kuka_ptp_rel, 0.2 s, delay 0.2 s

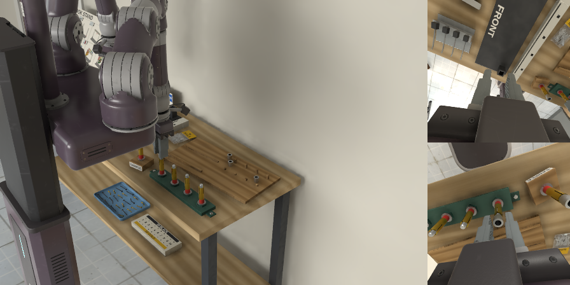R joints -49 66 6 108 -37 0 -93, 286 71 853, 0 1 -100, 2 100 1, 24. L joints 42 25 38 98 0 19 -22, 320 421 982, 0 0 -100, 34 -94 0, 27. Torso joints 842. Base. Camera -435 -1180 1749, 51 69 -52, 80 -60 0

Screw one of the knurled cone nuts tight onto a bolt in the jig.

R: PTP_REL {A1 0.01, A2 -0.14, A3 0.12, A4 -0.03, A5 -3.44, A6 0.01, A7 2.35}
L: PTP_REL {A1 -0.01, A2 -0.06, A3 -0.02, A4 0.04, A5 0.00, A6 0.04, A7 0.01}
